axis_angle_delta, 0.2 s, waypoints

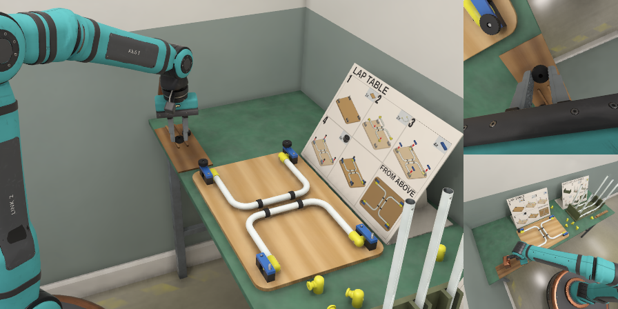R 559 312 794, 1 0 -100, -96 30 -1, 24. Camera 138 -903 1546, 36 76 -54, 90 -44 -1

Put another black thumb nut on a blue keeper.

position: -0.1 -9.2 1.1; rotation: 0.00 0.00 1.00 12.5; gripper: 0.0
